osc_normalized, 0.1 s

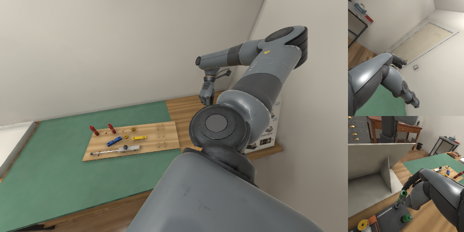R 196 -606 1011, -34 -4 -94, 10 99 -8, 5, tips 16 31 123, 25 60 124, 6 45 63, -14 43 56. L 486 277 1347, 74 -67 -2, -66 -74 11, 96, tips 17 13 122, 29 -106 123, 6 -107 125, -18 -107 121. Base. Head -57 48. Camera 94 -66 1477, 37 -56 -74, -83 -55 0

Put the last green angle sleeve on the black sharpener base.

[0.001, -0.001, -0.024, 0.000, 0.000, 0.000, 1.00, 0.000, 0.000, 0.000, 0.000, 0.000, 0.000, 0.000, 0.000, 0.000, 0.000, 0.000, 0.000, 0.000, 0.000, 0.000, 0.000, 0.000, 0.000, -1.00, 0.000, 0.000, 0.000, 0.000, 0.000, 0.000, 0.000, 0.000, 0.000, 0.000, 0.000, 0.000, 0.000, 0.000, 0.000, 0.000, 0.000]
